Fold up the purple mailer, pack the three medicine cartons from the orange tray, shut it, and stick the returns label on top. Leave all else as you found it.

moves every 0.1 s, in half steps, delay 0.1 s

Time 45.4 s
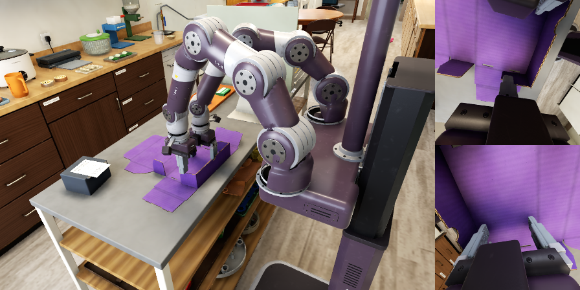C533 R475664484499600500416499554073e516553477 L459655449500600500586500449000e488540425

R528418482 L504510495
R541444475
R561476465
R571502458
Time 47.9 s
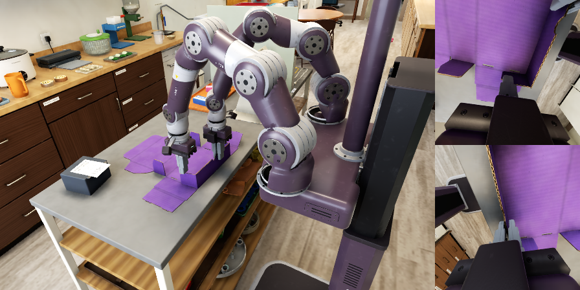C533 R490658474500600500416500554003e525541471 L459655449499600500586501449000e488540425

hold
L504502495
L506486496
R500500500 L498472499500500500540
R500504500 L482466509500500500540
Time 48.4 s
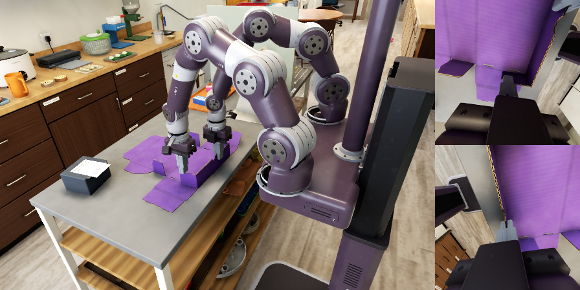C533 R490658474500600500415500553002e525541471 L459654449500600500586500449000e488539424

R503506499 L465476523500500500540
R503510499 L446490534500500500540
R502512501 L435498540500500500540
L432500541500500500514
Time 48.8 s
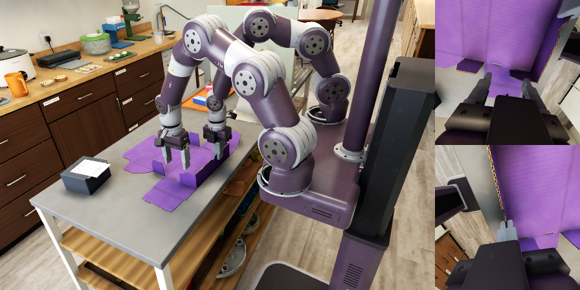C533 R490658474499600500416499554002e524541471 L452649453500600500586500449080e486539425

L435508538
L444524533
L463544522
L484564510
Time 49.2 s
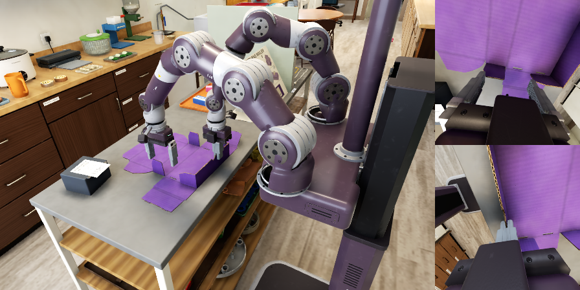C533 R489658474500600500416500554002e524541471 L438652461501600499586499449094e479549429

L498564504
L504552500
L506530496
L509508495
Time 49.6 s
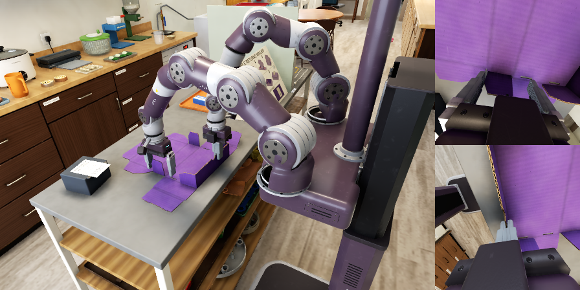C533 R489658474500600500416500554002e524541471 L436664463500600499586499449094e475559432

L512494493
L514484493
L518474491
L521468488
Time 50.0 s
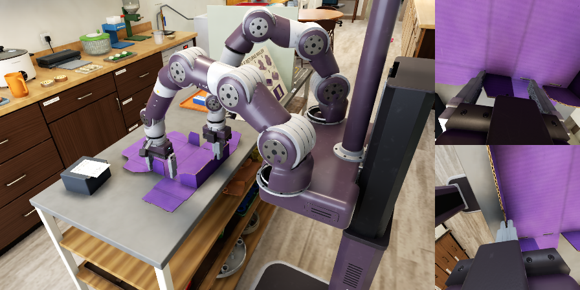C533 R490658474500600500415500553002e524541471 L437664462499600500586501449094e476557431

L527468484
L531468481
L537470478498500495500
L543474474495500491500
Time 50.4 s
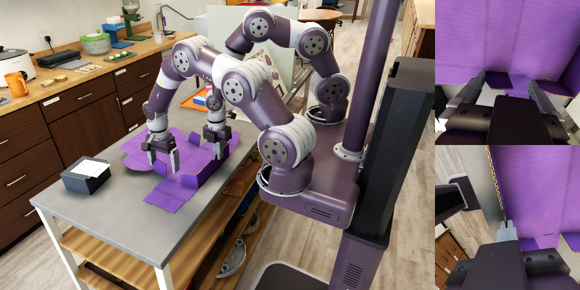C533 R490658474501600499414501552002e524541471 L441657460498600501586502449094e480550429

L548484470494500490500
L550492470
L549500472
L544506472496500494500
